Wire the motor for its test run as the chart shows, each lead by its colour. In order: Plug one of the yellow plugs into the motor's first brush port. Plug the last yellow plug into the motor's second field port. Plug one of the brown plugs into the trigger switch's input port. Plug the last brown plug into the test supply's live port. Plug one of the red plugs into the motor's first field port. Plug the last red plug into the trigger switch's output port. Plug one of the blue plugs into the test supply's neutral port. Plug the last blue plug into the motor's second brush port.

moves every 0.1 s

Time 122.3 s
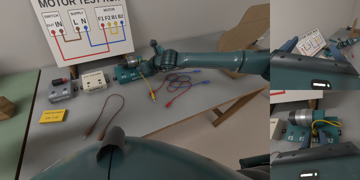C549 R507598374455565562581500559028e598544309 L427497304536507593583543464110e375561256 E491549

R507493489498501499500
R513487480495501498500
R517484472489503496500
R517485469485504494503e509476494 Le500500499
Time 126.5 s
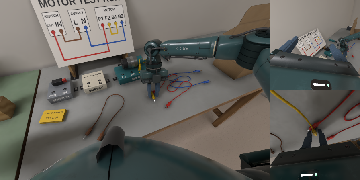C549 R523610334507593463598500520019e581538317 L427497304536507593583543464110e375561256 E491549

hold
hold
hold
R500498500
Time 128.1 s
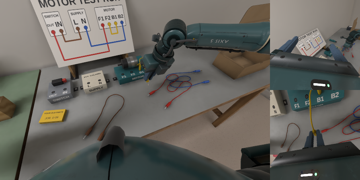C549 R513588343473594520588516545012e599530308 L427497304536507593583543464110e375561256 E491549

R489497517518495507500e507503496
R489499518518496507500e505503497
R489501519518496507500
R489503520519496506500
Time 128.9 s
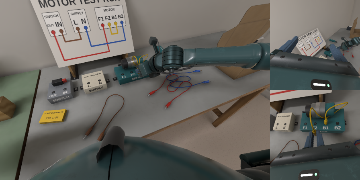C549 R504589358455567558581503559012e601538307 L427498304536507593583543464110e375561256 E491549

R496501509508499502500
R498501506505500501500
R498500503503500501500
hold
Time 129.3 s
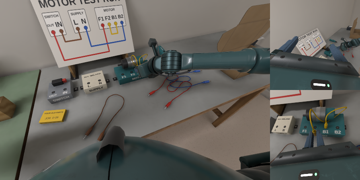C549 R503590360453562562580500560012e600541307 L427498304536507593583543464110e375561256 E491549

R500500500
hold
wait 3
R494503507
R489505515e487498509
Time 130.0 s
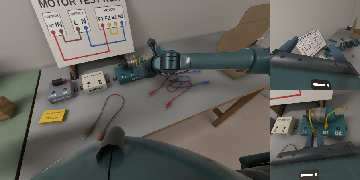C549 R501590362453562562580501560012e600542308 L427497304536507593583543464110e375561256 E491549

R485507519
R485506518
R488507514
R492507511
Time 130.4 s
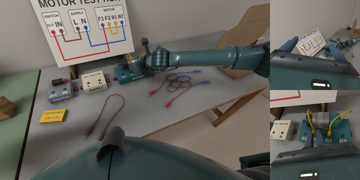C549 R496593369453563562580500560012e592542312 L427497304536507593583543464110e375561256 E491549

R496507506
R498507502
R500510500
R501512500
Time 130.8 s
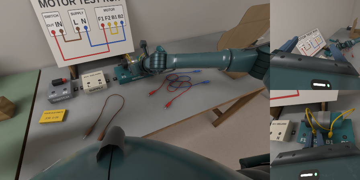C549 R495596370453562563580500560012e591545313 L427497304536507593583543464110e375561256 E491549

R501510499
hold
hold
R500511499498500498500
R500517500497500498500
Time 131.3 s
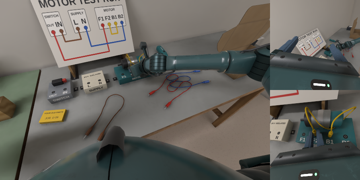C549 R495598371453562563580500560012e590546313 L427497304536507593583543464110e375561257 E491549

R500519500497500498500
R500521500496500498500
hold
hold
hold
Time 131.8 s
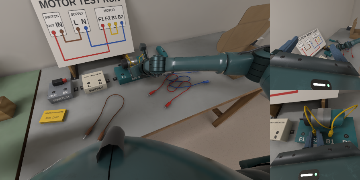C549 R495599371453562563580500560012e590547314 L427497304536507593583543465110e375561257 E491549

R500508500497500499500e497495502
R500500500498500499500
R500498499499500499500
hold
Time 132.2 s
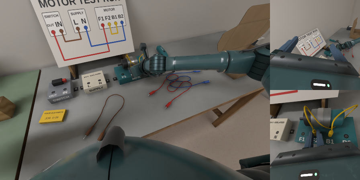C549 R495599370453562563580500560012e590546313 L427498304536507593583543464110e375561256 E491549

hold
hold
R500498500500500500516
hold
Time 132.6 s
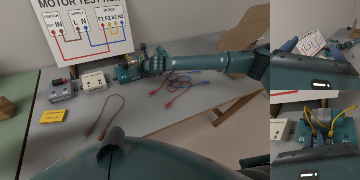C549 R495598370453562563580500560018e590546313 L427498304536507593583543464110e375561256 E491549

hold
hold
R502500498499500500500
R507494489497501500500
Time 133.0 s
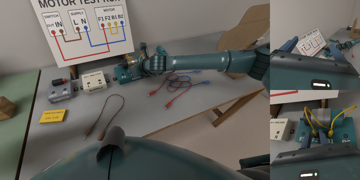C549 R496598369453563562580500560028e591545313 L427498304536507593583543464110e375561256 E491549

R511488479495503500500
R508485468490505499500
R501486462485507498503e501482501
R493489462483508498500e491483506
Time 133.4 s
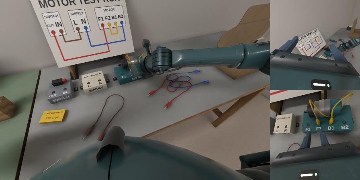C549 R498592356459573555585508553031e594540311 L427498304536507593583543464110e375561256 E491549

R488493465482509498500e483488510
R485496468482509498500e477490510
R482497469482509498503
R481498471482508498500
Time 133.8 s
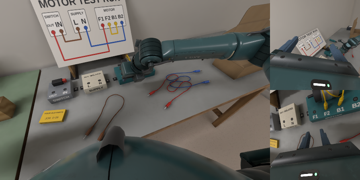C549 R492590343468586539591517537034e586536315 L427498304536507593583543464110e375561256 E491549

R481497471482508498500
R482498472483509498500
R481498472483509498504
R481498472483508499500
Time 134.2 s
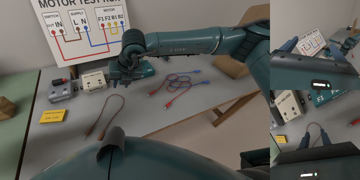C549 R484589331474595520595522521038e575535319 L427498304536507593583543464110e375561256 E491549

R481497472482508499500
R481498472482509498500
R481498472483509498503
R481498472483508498500
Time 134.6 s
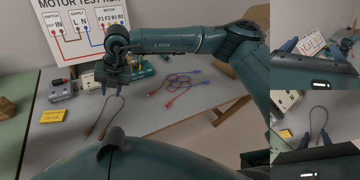C549 R476588319478597499597522502041e565536321 L427498304536507593583543464110e375561256 E491549

R482498473483508499500
R482499473482509499500
R482500474483509498500
R482503475483508498500
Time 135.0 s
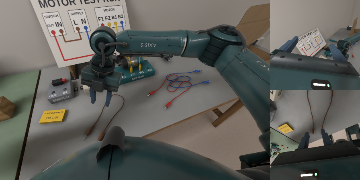C549 R468588308479595477597518485041e556539321 L427498304536507593583543464110e375561256 E491549

R483505476483508499500
R484508477482509499500
R485511479483509498500
R485515480483508498500
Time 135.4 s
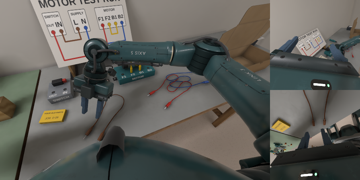C549 R462591298477587457595509469041e550546321 L427498304536507593583543464110e375561256 E491549

R487517482484508499500
R490517485486507499500
R492514490489506499500
R495509494493503499500
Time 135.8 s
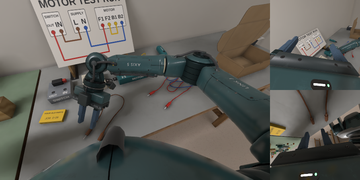C549 R457598292474578443591501459041e547555319 L427498304536507593583543464110e375561256 E491549

R497505497496502500500
R499502499
R500501500
hold
hold
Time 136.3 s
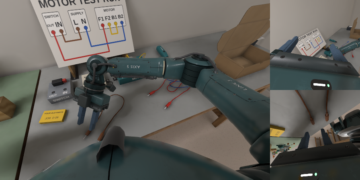C549 R457599292473577442591500458041e547557318 L427498304536507593583543464110e375561256 E491549

R499509500500500500488
R499518499
R498523499500501500500
R499522499
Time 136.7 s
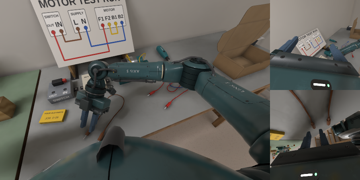C549 R457605291473577442591500458029e546560317 L427498304536507593583543464110e375561256 E491549

R499518500
R500514500
R500509500
R500505500
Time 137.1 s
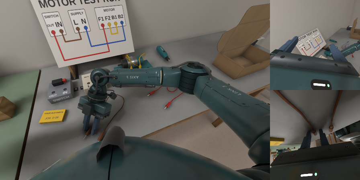C549 R456610291472576442591500458029e546563316 L427498304536507593583543464110e375561256 E491549

R500504500
R500505500
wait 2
R500505500501500500471
hold
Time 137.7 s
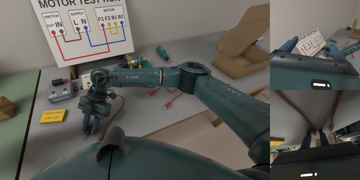C549 R456610291473576441591500458025e546563317 L427498304536507593583543464110e375562256 E491549

hold
R497505501501501500500
hold
hold
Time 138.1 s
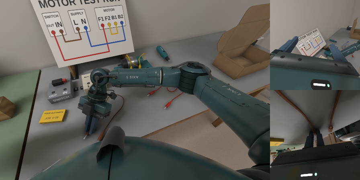C549 R456610291473576441591499458012e546563317 L427498304536507593583543464110e375561256 E491549

R498499501503499502500
R498489501506498505500
R497478502509496508500
R497473504512494510500
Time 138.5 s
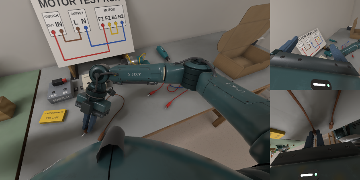C549 R456605292469579448592511462012e548560318 L427498304536507593583543464110e375561256 E491549

R496475505513493511500
R495477506514493511500
R495479507514493510500
R495481507515492510500
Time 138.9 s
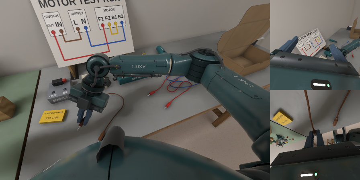C549 R454595295461583461592532476012e550553319 L427498304536507593583543464110e375561256 E491549

R494483508516492509500
R493485508516492509500
R492487509516492508500
R492489510516492507500
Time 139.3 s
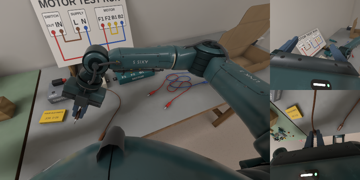C549 R451589298454586476589546496012e551548320 L427498304536507593583543464110e375561256 E491549

R491491511516492507500
R490493512517493506500
R489495513517493506500
R488496513517492505500
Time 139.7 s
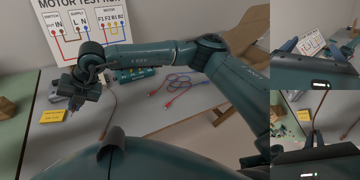C549 R446587304448585491583552518012e549544321 L427498304536507593583543464110e375561256 E491549

R487499514517492504500
R486500516518492504500
R487501517518493503500e491492499
R487502517518493503500e490491499
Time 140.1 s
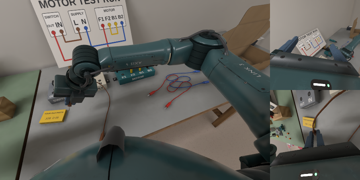C549 R441587310444583507577549540012e546542320 L427498304536507593583543464110e375562256 E491549

R487502517518493502500
R487503517518493501500
R488501518518493501500
R488502519518493500500
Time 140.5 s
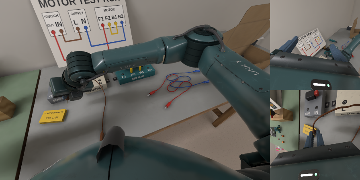C549 R435588318441578522571537560012e542538320 L427497304536507593583543464110e375561256 E491549

R489503518518494499500
R488503518519494499500
R489503518519494499500
R490503520519495498500
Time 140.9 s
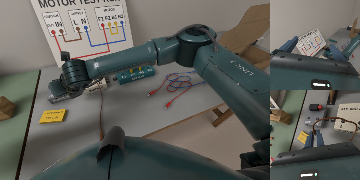C549 R430589325440571537565517574012e537537319 L427497304536507593583543464110e375561256 E491549

R491502518516496498500
R492502514513496498500e490494497
R494502510510497498500e493496498
R497501506506499499500
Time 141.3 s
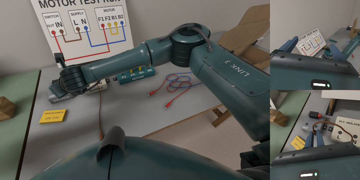C549 R427590331440565546562502579012e533536318 L427498304536507593583543464110e375562256 E491549

R499501503503500499500
hold
hold
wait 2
R500500501
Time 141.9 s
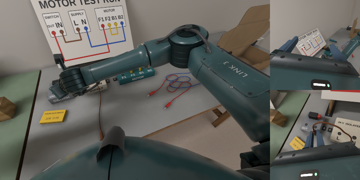C549 R427591331440565547562500578012e532537317 L427498304536507593583543464110e376562256 E491549

hold
hold
hold
R493503505
R486505510
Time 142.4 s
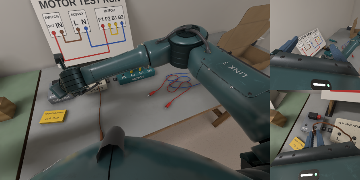C549 R426591332440565547562500578012e531537317 L427498304536507593583543464110e375562256 E491549

R482507514
R483506514
R486506511
R490507508
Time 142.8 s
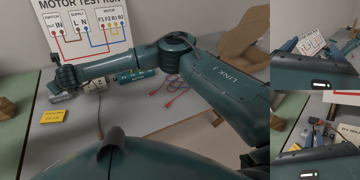C549 R419594338440565547562500578012e525540315 L427498304536507593583543464110e376562256 E491549

R495507504
R499508502
R500510500
R500512500
